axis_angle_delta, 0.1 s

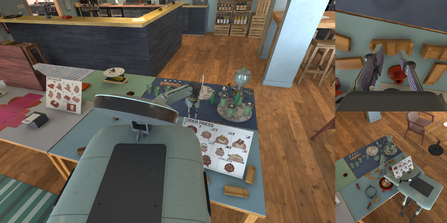R 796 -227 80, -6 1 -100, -9 -100 0, 33. Base. Camera -259 -122 952, 78 6 -62, 5 -100 -4

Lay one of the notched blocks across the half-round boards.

position: 0.1 0.0 -2.0; rotation: -0.87 0.12 0.47 0.1
base: 0.0 0.0 0.0
